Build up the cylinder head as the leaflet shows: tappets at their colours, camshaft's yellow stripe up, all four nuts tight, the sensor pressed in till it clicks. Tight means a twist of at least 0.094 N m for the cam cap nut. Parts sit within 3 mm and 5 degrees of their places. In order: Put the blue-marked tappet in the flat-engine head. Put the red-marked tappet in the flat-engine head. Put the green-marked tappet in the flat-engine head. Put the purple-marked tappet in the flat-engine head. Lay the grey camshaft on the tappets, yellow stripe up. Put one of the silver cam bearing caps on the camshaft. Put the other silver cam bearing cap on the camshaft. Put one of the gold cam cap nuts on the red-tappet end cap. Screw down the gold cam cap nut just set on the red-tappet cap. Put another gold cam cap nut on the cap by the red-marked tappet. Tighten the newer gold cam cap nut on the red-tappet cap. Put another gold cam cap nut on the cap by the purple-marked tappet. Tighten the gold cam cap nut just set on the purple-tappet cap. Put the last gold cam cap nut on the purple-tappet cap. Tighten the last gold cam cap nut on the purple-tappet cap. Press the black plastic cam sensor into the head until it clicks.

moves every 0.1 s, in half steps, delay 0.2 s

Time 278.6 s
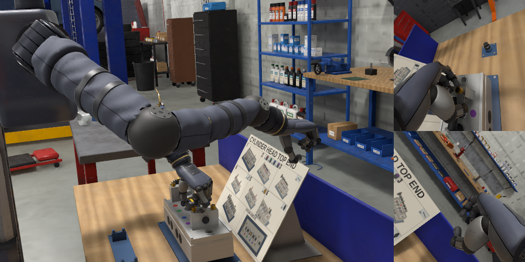C513 R564586535538592509573465559011t517528607i517566608m506543574r491540566l479539559e477546454 L491628555499600499415500553007t518469606i518437608m507456574r490460566l478460559e428573635

L498500501502392499500e477540399
L496502501503392500500e498520397
L494502499504392502500e534492407
L496500498504392502500i500501500e557470417
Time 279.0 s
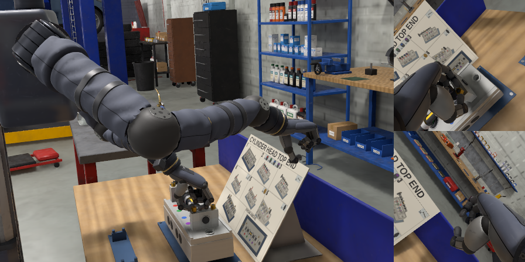C513 R564586535538592509573465559011t517528607i517566608m506543574r491540566l479539559e477546455 L491628555500600498403500476008t518469606i518437608m507456574r490460566l479461560e423581616

L499498498503426500500i500505500e552468446
L500498500503474500500
L498500504501504502500i500505500e516486508
L497500502501512502500i501505500e516486518
